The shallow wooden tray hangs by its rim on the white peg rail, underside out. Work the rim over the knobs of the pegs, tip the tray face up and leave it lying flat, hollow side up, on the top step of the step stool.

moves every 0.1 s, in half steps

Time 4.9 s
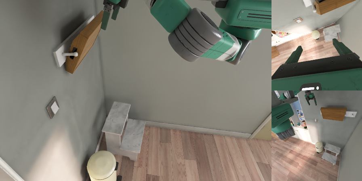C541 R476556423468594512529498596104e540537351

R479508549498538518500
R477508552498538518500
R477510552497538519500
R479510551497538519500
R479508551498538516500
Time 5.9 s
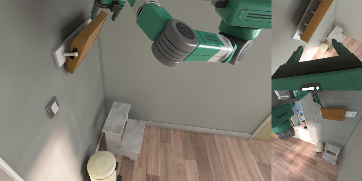C541 R466561447457584533579517560098e531546358

R480510553498540518500e477530524
R482510552498538518500e476530527
R482508552497538519500
R481508550498538518500
R481508550498538518500
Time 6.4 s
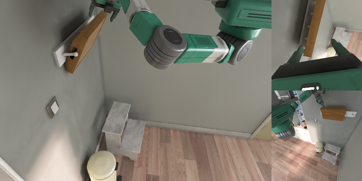C541 R462563459458578545590530531095e526552364

R481510550498538516496
R482508552497538519500
R484510552498538518500
R483514550498536516500
R481518550499532513500
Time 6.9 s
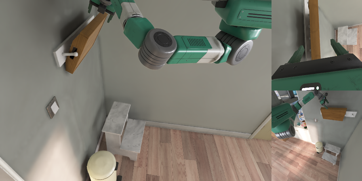C541 R458565472463574557590543501091e521558372

R482522546498524512500
R483526539499516509500
R486524531500508504500
R491520521
R494512511
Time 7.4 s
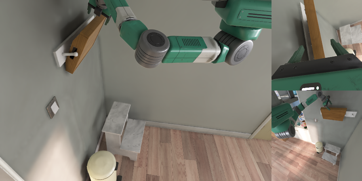C541 R454571481467573560587549489091e518561379

hold
hold
hold
R496508506
R490520517
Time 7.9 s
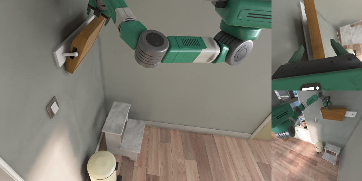C541 R453572482467572560587548490091e518561379

R479536530
R474544538
R474546538
R480540536
R486532525
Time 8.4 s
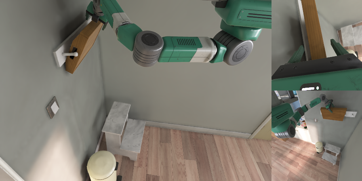C541 R448582490467573560587548490091e516565387

R490522517
R495510509
hold
R500500500
R500500500500500500460
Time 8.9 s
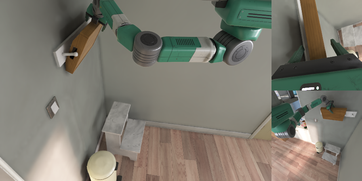C541 R447584492467573560587548490091e515566389

R500500500500500500460
R500500500500500500460
R500500500500500500460
R500500500500500500460
R500498500500500500490
R500500500500500500490
R500500500500500500490
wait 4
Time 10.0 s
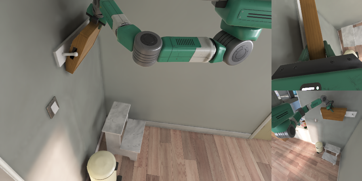C541 R447584492467573560587548490044e515566389

R502502499501500502500
R504504499
R508508499501500502500
R513512499501500502500
R516516498501500504500
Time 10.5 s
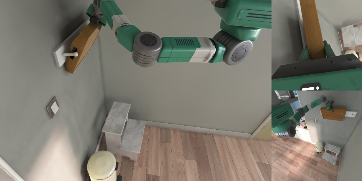C541 R447584492466572560587549490044e515567388

R520518496500500506500
R520520496
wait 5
R523520498
hold
R523522498
hold
hold
R525522497
hold
hold
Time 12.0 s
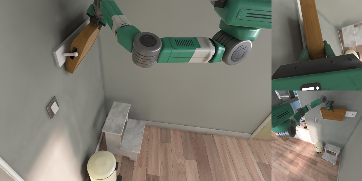C541 R447584492466572561586550490044e516567388

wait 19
R525522497
hold
hold
hold
hold
hold
hold
hold
hold
hold
R525524497
hold
hold
hold
hold
hold
hold
hold
hold
hold
hold
hold
hold
hold
hold
hold
hold
hold
R525524497500500504500
hold
hold
hold
hold
hold
hold
hold
R523522498
hold
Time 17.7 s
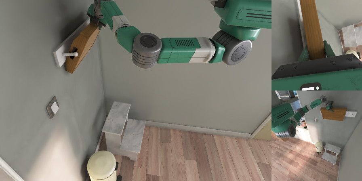C541 R448584492466571561586550490044e516568387

hold
hold
hold
hold
hold
hold
hold
hold
hold
hold
hold
hold
hold
R523522498
hold
hold
hold
hold
hold
hold
hold
hold
hold
hold
hold
hold
hold
R523522498
hold
hold
hold
hold
hold
hold
hold
hold
hold
hold
hold
hold
hold
hold
R523522498
hold
hold
hold
hold
hold
hold
hold
hold
hold
hold
hold
hold
hold
hold
R523522498
R523522498498500507500
hold
hold
hold
hold
hold
hold
hold
hold
hold
hold
hold
hold
hold
R523522498500500504500
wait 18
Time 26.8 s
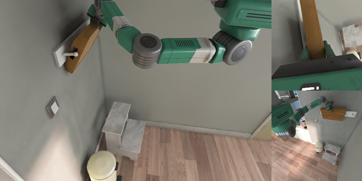C541 R448585492465571561586551490044e516568387

R523522498
hold
hold
hold
hold
hold
hold
hold
hold
hold
hold
hold
hold
hold
hold
hold
hold
hold
hold
R523522498
hold
hold
hold
hold
hold
hold
hold
hold
hold
hold
hold
hold
hold
hold
hold
hold
hold
hold
hold
hold
hold
R523524498
hold
R523524498498498505500
hold
hold
hold
hold
hold
hold
hold
hold
hold
hold
hold
hold
hold
hold
hold
hold
hold
hold
hold
hold
R523524498500500504500
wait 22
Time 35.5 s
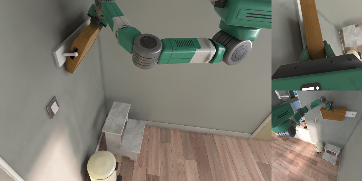C541 R448585492465571561585551490044e516568386

hold
hold
hold
hold
hold
hold
hold
hold
hold
hold
hold
hold
hold
hold
hold
hold
hold
hold
hold
R523524498
hold
hold
hold
hold
hold
hold
hold
hold
hold
hold
hold
hold
hold
hold
hold
hold
hold
hold
hold
hold
hold
hold
hold
hold
hold
hold
hold
hold
R523524498498500505500
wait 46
R523524498500500504500
hold
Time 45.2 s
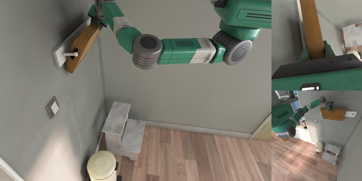C541 R449585491464571561585552490044e516568386

hold
hold
hold
hold
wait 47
R521522498498500505500
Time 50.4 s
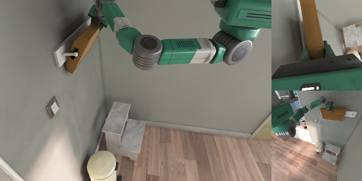C541 R449585491464570562585552490044e516569385

hold
hold
R519522499
hold
hold
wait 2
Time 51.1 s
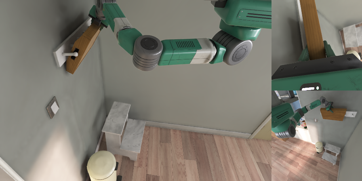C541 R449585491463570562585552491044e516569385

R517522500
hold
R517522500
R519522499
R520524501
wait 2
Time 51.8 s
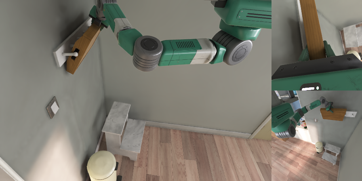C541 R450586491463570562585553492044e516569384

hold
hold
hold
hold
R502496499
hold
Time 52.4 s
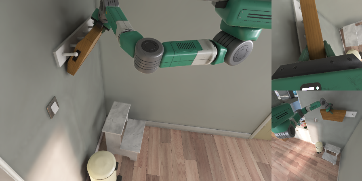C541 R452589491463570561584553490044e517570384

R504496499
hold
R504496499501500502500
hold
hold
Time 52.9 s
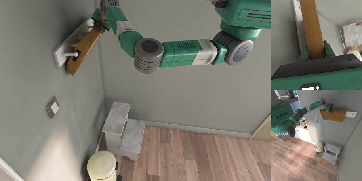C541 R452589491462570561583554490044e517570383

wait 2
R499492498501500502500
R497490497501500504500
R494488496502500506500
R493488492501500508500
R494488490
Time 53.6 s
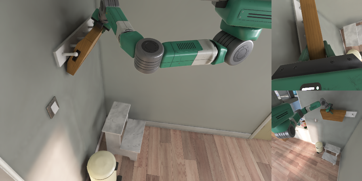C541 R452589491462569561583554490044e517570383

R496490489499500509500
R502494488497502508500
R505498490496504506500
R509502490493506505500
R511502489494506507500
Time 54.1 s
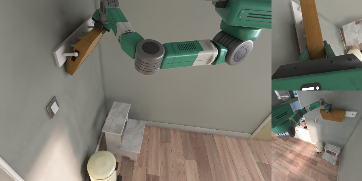C541 R453590489465571561582555485044e517571382

R512502491494506507500
R510502498496504506500
R509500505496502506500
R508498516
R515498522
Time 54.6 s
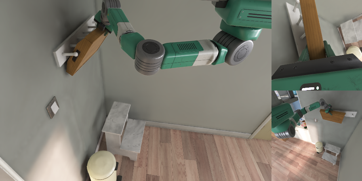C541 R456592490466573560581555480044e517570382

R526504516
R539512506e506518483
R549518494500502504500
R550518491
R541514490
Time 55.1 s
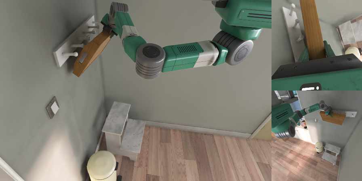C541 R466596491466573560581555479044e518574378

R528508493
R512500497
hold
hold
hold
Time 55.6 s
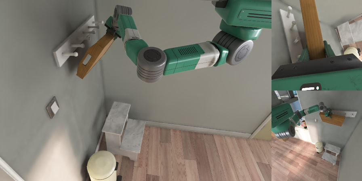C541 R470598490466573560581555479044e519575376

R501502502501500508500
R507516506503502512500
R517540510507506517500
R527560515507508519500
R536580520507508523500
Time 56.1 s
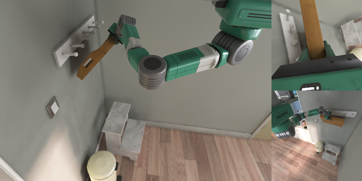C541 R473608493461566564574564479044e521582374

R543590522506510526500
R544594525509512529500
R546598525511512528500
R546598525508510527500
R546598525508512527500
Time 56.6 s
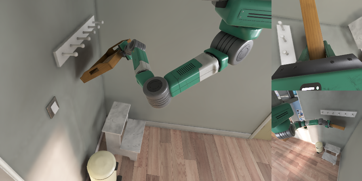C541 R483632499454552572557580479044e529604372

R544598525509510529500
R542594524509506529500e601644521
R534582521506502526500e641670546
R527570519506500521500e668668567
R519560516508498520500e675640579
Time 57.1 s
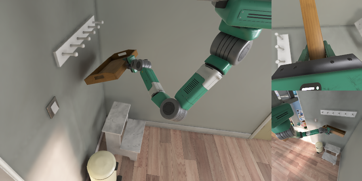C541 R492653504450539577540590481044e554637379

R517572517510492524500e689618598
R522586524511490528500e683590604
R524598529512488530500e655558600
R525598531512488530500e612532583
R522592530512490530500e568514563
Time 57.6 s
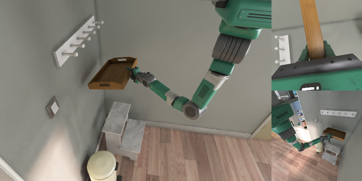C541 R497676509437520575522597492044e590656400

R522588530509492529500
R520576524506494526500
R516554518503496518500
R513530510503500514500
R507520506504500516500
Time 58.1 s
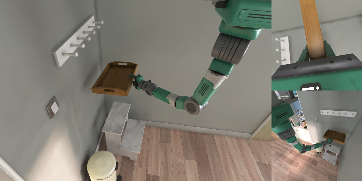C541 R500691513432510572511599497044e595657410

R507518508505498517500
R510520509504500516500
R507520508503500514500
R501518508504500516500
R498510507
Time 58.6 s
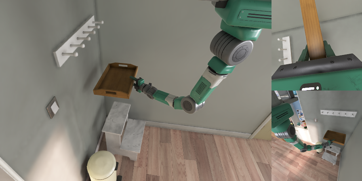C541 R502698514429504570505600500044e591656411

R501504508503502512500
hold
hold
hold
hold
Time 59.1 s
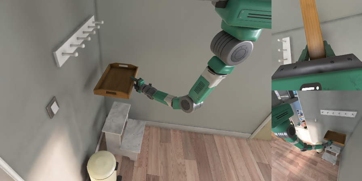C541 R503699515430504571505600500044e588656411

R497494499
R497500499e494508500
R500510500e496518500
R499516503e496528500
R498524501e494532500
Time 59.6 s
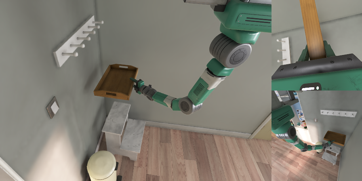C541 R502702515430504571504600499044e588659411

R497530499e494538500
R500538500e491542499
R498544501e487544501
R498550501e482544503
R498546501e484544502
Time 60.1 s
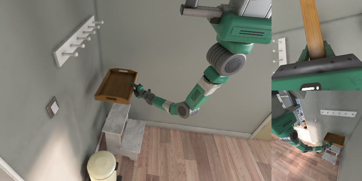C541 R502715515430503571504600500044e587669412

R499540503e489544500
R499538503e491546499
R498538501e492546501
R497540499e494546500
R498538501e494546500
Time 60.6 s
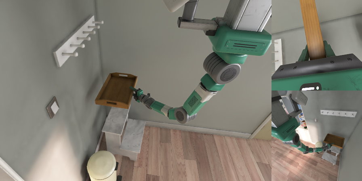C541 R502726515430504571504600499044e587680412

R498540501e492546501
R498538501e494546500
R500540500e494546500
R498536501e496546500
R498536501e494546500
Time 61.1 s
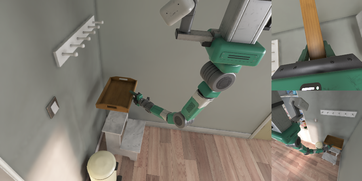C541 R502737515430504571504600499044e587691412

R498538501e492546501
R498540501e492546501
R500540500e494546500
R498540501e492546501
R498538501e492546501
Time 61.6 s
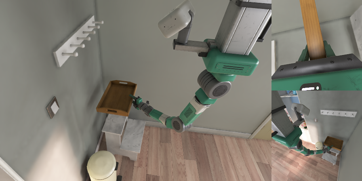C541 R502749515430503571504600499044e587703412

R498538501e494546500
R498536501e496548500
R498540501e494546500
R497538499e494546500
R497542499e492546501
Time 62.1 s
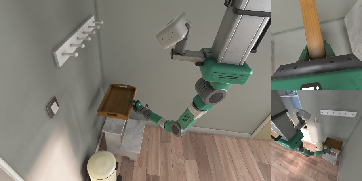C541 R502760515430503571504600499044e587714412

R501538502e494546500
R499540503e490546502
R498538501e492546501
R498538501e494546500
R498536501e494546500
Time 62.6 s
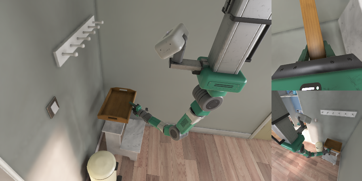C541 R502771515430504571504600499044e587725412

R498538501e494546500
R497542499e492546501
R498538501e494546500
R498540501e492546501
R498538501e494546500
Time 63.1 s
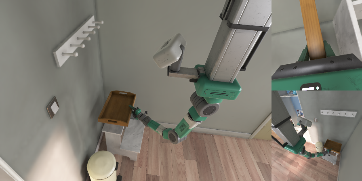C541 R502783515430503571504600500044e587737412

R498540501e492546501
R498538501e494546500
R498538501e492546501
R498536501e494546500
R498532501e497546499
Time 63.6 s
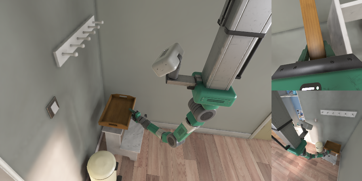C541 R502794515430504571505600499044e587748412

R498524501e504546499
R498516501e502534499
R498508501e497520499
hold
hold
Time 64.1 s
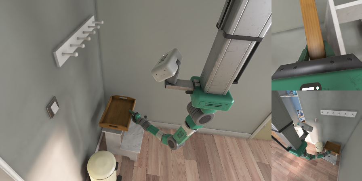C541 R503798515430504571505600500044e589756411

hold
R497494499
hold
hold
R499502503
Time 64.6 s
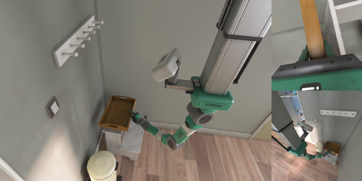C541 R503799515430504571505600499044e588756411

R498514505
R497536508
R496548512
R494548513499502509500
R492536512
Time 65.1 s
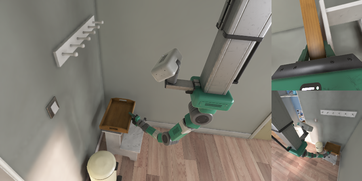C541 R502809516429503570504600500044e579753417

R496526506
R497518503
R499514503
R497510503
hold
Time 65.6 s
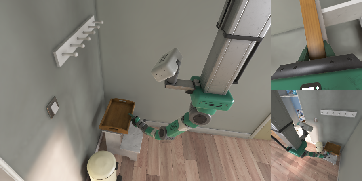C541 R502813517429500570500600500044e573750424

hold
hold
R498506501500502500540
R500506500500500500540
R500504500502500499540
R502502499502500499540
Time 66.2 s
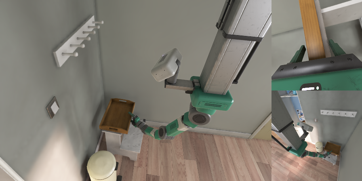C541 R501813517429500570500600500088e573750425

hold
hold
hold
hold
R506500493
R515500483
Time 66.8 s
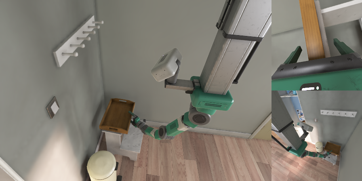C541 R502813517429500571500600500110e573750425

R531498469
R546496454500502500500
R550494452
R537492464500500500500
R521492481
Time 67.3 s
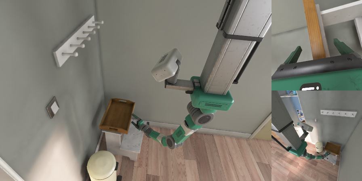C541 R511813508430501571501600500110e588756412

R505486491501500502500
R502486493e515504490
R508492488e501502476
R511498485
R513498484
